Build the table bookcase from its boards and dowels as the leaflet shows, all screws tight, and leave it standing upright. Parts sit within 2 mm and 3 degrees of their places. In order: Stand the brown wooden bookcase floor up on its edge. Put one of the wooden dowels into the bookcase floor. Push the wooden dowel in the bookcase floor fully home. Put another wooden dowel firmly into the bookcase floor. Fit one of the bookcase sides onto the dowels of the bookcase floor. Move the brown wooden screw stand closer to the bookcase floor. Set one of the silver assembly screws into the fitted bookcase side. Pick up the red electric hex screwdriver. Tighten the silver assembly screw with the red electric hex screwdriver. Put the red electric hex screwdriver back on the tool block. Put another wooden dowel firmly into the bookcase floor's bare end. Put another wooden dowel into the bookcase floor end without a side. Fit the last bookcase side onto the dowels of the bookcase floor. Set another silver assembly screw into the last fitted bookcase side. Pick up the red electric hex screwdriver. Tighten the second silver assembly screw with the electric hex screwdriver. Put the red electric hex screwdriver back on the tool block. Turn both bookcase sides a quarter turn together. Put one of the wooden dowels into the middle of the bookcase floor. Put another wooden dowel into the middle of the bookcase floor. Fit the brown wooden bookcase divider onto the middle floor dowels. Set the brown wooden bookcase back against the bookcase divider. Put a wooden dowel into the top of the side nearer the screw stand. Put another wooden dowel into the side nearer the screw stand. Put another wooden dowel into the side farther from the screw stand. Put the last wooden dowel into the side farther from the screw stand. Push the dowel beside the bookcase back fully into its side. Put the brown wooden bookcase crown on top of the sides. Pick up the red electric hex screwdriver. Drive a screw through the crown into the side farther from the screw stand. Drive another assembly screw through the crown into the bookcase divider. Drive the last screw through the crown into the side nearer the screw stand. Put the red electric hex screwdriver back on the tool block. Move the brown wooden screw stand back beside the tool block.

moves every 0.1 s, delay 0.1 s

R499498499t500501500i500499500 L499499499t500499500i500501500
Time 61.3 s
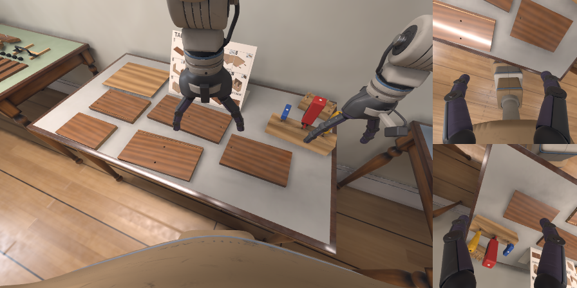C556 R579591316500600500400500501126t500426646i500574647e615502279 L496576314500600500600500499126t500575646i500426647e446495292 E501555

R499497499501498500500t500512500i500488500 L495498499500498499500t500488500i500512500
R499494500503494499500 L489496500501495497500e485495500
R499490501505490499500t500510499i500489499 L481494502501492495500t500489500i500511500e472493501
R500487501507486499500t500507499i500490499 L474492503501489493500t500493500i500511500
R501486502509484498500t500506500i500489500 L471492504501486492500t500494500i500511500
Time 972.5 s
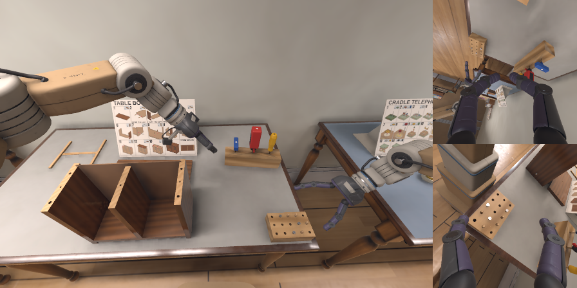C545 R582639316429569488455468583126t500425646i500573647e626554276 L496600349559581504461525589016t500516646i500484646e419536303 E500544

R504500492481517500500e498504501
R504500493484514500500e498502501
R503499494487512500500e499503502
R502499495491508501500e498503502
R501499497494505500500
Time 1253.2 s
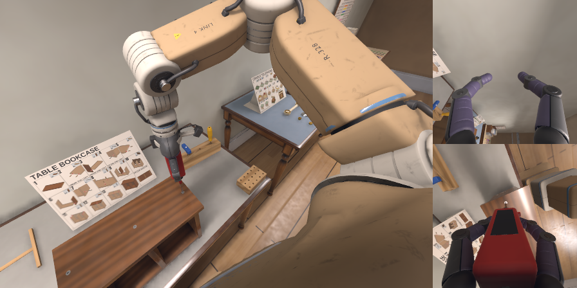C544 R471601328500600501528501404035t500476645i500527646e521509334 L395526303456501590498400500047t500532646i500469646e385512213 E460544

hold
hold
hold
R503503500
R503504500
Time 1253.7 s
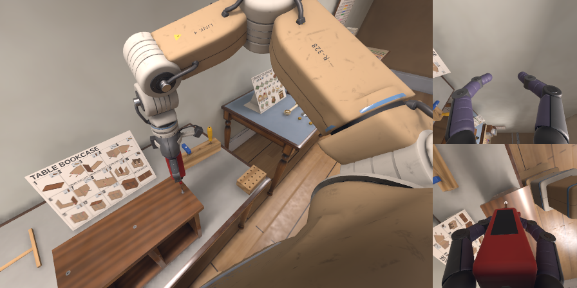C545 R471601327500600501528501404035t500476645i500527646e521510334 L395526303456501590498400500047t500532646i500469646e385512213 E460544

hold
R503504500
R503505500500504499500
hold
hold
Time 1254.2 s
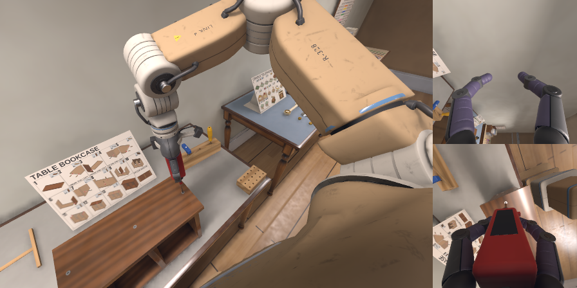C544 R471602328500600501529501404035t500476645i500527646e521510334 L395526303456501590498400500047t500532646i500469646e385512213 E460544

hold
R503505500
hold
hold
hold
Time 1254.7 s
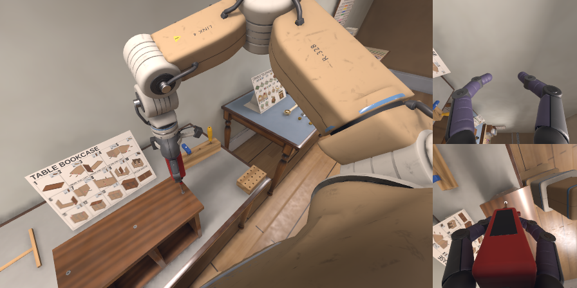C544 R471602328500600501530501405035t500476645i500527646e521510334 L395526303456501590498400500047t500532646i500469646e385512213 E460544

R503505501
hold
hold
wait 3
R503505500500504499500
R503505500500501499500
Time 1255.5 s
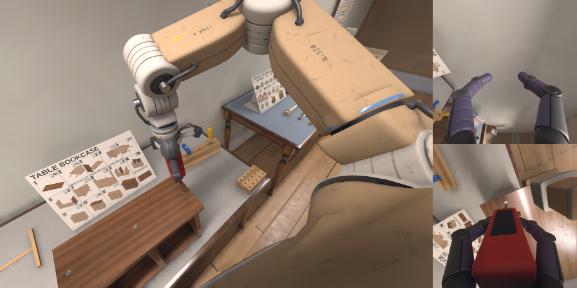C544 R471602328500600501530501405035t500476645i500527646e521510334 L395526303456501590498400500047t500532646i500469646e385512213 E460544

R503504500500498500500
R503504500500496500500
R503503500500493499500
R503502500501489499500
R502498499501490500500
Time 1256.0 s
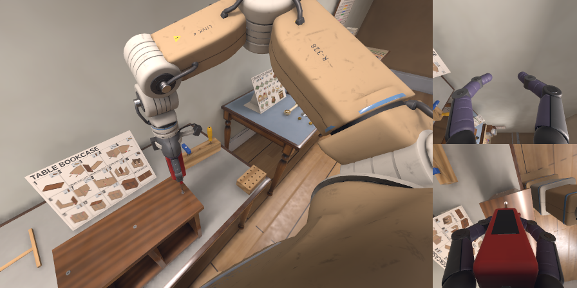C544 R471602328501600501543500410035t500476645i500527646e521509334 L395526303456501590498400500047t500532646i500469646e385512213 E460544

R502492499500493500500
R502487499
R502484499500499500500
R501489498
R501494498
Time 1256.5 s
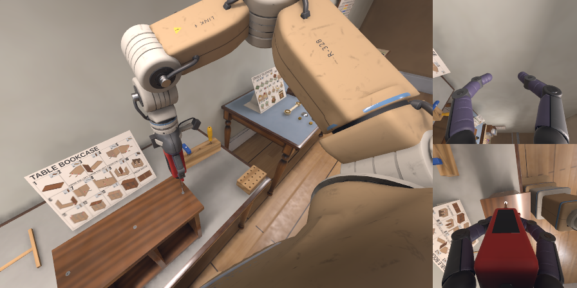C545 R472598327501600501551500414035t500476645i500527646e522506332 L396526303456501590498400500047t500532646i500469646e385511212 E460544

hold
hold
R501493500
R501488499
R501489499
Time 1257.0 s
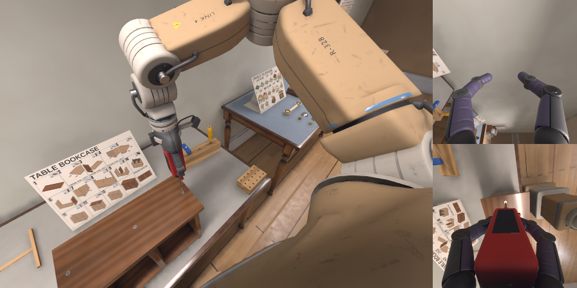C545 R472596328501600501551500414035t500476645i500527646e523505332 L396526303456501590498400500047t500532646i500469646e385511212 E460544

hold
hold
hold
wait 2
R502498498 B500498503
B500492512
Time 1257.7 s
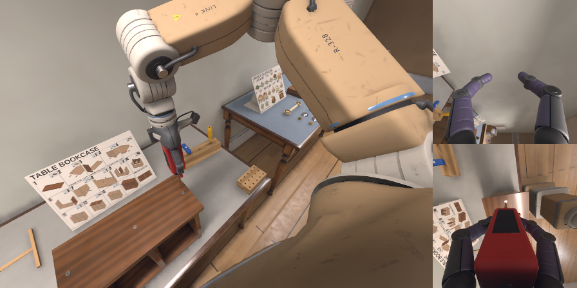C545 R472594328501600501551500414035t500476645i500527646e523505332 L396526303456501590498400500047t500532646i500469646e385511212 E460544

B501484525
B503476537
B504470548
B505463559
B505458568
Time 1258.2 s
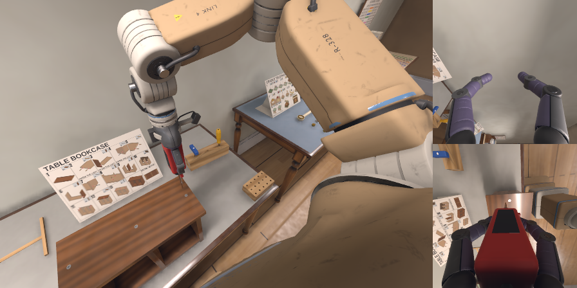C544 R472594328501600501551500414035t500476645i500527646e522505334 L396526304456501590498400500047t500532646i500469646e387511212 E460544

B506454574
B506453575
B507452575
B507452575
B506456570
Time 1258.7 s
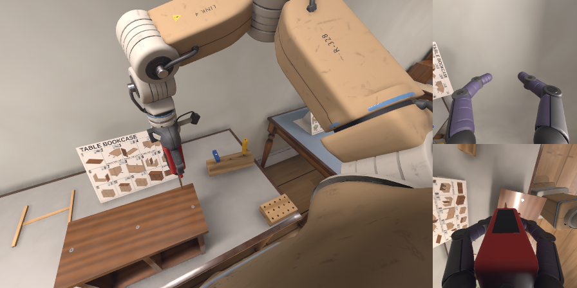C544 R471594328501600501551500414035t500476645i500527646e521505334 L395526303456501590498400500047t500532646i500469646e387512211 E460544

B505460563
B504465555
B503472545
B502480532
R499497497 B501487520
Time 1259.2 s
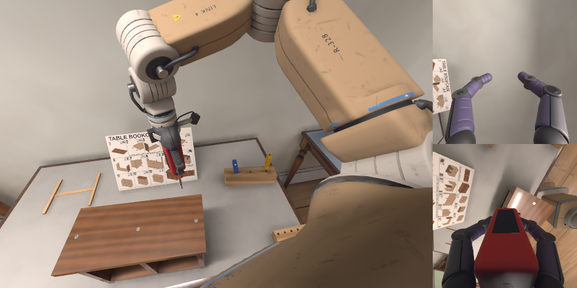C545 R471594327501600501551500414035t500476645i500527646e522505332 L395526303456501590498400500047t500532646i500469646e385511211 E460544

hold
hold
hold
hold
hold
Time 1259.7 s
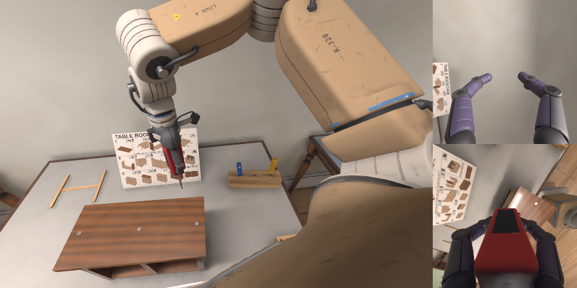C545 R472594327501600501551500414035t500476645i500527646e523505332 L396526303456501590498400500047t500532646i500469646e385511212 E460544

hold
E512500
E539500
E572500
E599500
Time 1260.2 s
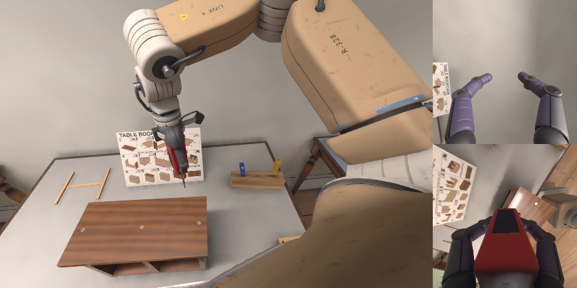C545 R480594330501600501543500410035t500476645i500527646e532505329 L402526312464501593498400500047t500532646i500469646e384511222 E465544

E610500
E602500
E575500
hold
hold
